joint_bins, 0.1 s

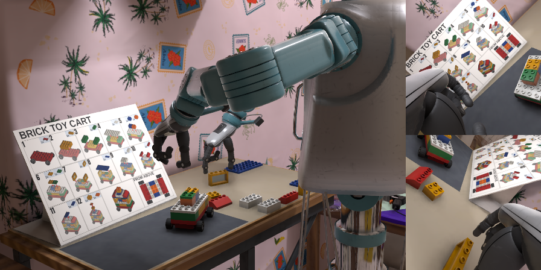R joints 66 52 -95 97 72 -29 -6, 460 -196 64, 0 0 -100, 60 80 0, 50, tips 15 2 124, 15 92 125, 6 43 74. L joints 63 83 -76 137 48 -52 45, 381 280 205, 0 0 -100, -94 34 0, 17, tips 17 -24 107, 17 -69 108, 6 -44 74. Torso joints 382. Base. Camera -195 1429 585, 39 -89 -23, -92 -39 -2

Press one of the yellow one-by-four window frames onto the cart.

126 126 127 124 130 130 124 133 128 128 128 128 128 128 128 128 128 128 128 128 128 128 128 128 47 128 128 128 128 128 128 128 128 128 128 128 128 128
